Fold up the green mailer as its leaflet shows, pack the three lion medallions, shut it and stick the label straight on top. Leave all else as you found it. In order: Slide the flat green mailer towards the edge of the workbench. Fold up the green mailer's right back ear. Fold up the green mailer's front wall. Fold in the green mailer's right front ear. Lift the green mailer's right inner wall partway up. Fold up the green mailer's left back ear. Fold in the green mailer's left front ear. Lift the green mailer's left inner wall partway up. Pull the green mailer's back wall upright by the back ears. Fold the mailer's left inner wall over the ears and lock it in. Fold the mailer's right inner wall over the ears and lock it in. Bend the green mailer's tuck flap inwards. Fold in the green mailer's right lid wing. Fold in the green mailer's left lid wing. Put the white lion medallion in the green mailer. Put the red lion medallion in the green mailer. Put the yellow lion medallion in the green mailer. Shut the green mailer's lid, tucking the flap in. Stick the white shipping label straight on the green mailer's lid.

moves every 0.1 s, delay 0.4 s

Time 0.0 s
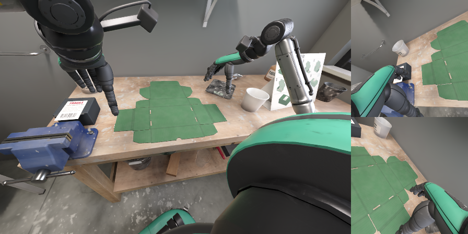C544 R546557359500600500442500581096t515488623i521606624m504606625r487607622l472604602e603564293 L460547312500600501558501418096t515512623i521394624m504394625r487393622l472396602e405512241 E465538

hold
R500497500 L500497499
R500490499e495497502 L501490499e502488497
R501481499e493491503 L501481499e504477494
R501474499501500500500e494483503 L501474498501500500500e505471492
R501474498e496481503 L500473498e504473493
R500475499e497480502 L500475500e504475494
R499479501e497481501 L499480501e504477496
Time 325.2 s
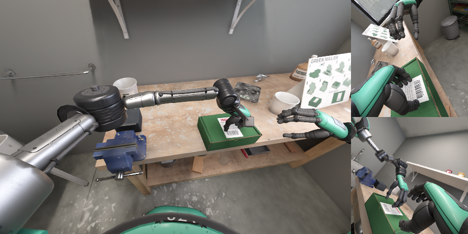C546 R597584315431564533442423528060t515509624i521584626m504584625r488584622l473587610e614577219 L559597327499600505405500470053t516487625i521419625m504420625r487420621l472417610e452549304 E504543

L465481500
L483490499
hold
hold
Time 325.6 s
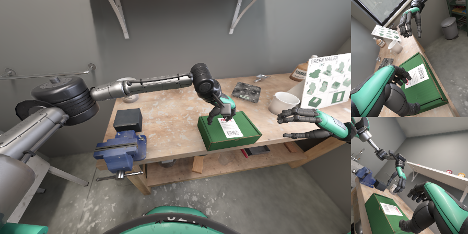C546 R597584315431564533442423528060t515509624i521584626m504584625r488584622l473587610e614577219 L540586327499600506405501470061t515491624i521415625m504416625r487416621l472413610e433544304 E504543

hold
hold
L499500500
L499500501
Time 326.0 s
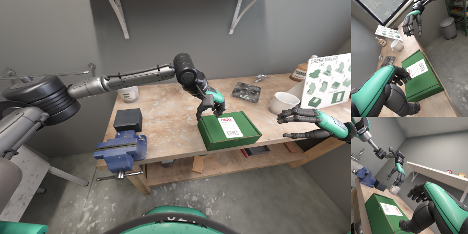C546 R597584315431564533442423528060t515509624i521584626m504584625r488584622l473587610e614577219 L531581327499600505405501470061t515491624i521416625m504416625r487416621l472413610e425543303 E504543

L499500501
hold
hold
L519509498498500502500
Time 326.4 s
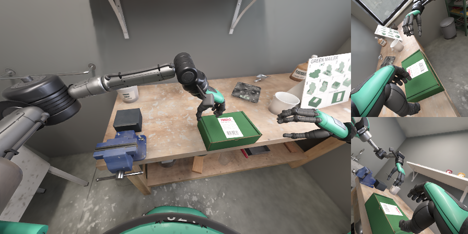C546 R597584315431564533442423528060t515509624i521584626m504584625r488584622l473587610e614577219 L531581327499600505405500470061t515491624i521416625m504416625r487416621l472413610e425543303 E504543

L537518496497500505500e542500508
L546521495497500506500e551500507
L546521496497500505500e551502503
Re502497499 L542522496497500505500
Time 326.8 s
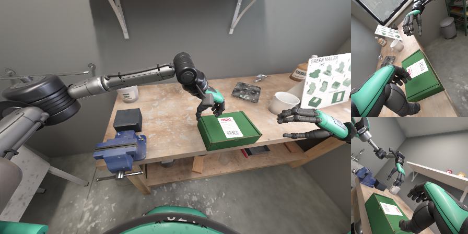C546 R597584315431564533442423528060t515509624i521584626m504584625r488584622l473587610e614577219 L531581327499600505405500470061t515491624i521416625m504416625r487416621l472413610e425543303 E504543

L536522497498499504500
L524523497499499502500
L512524498500500501500
L504519500
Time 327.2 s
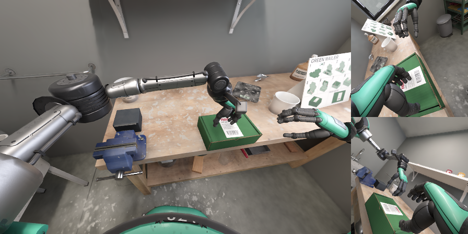C546 R597584315431564533442423528060t515509624i521584626m504584625r488584622l473587610e614577219 L548589326491600500405491470061t515491624i521416625m504416625r487416621l472413610e445543305 E504543

L501514500
hold
L499503499
hold
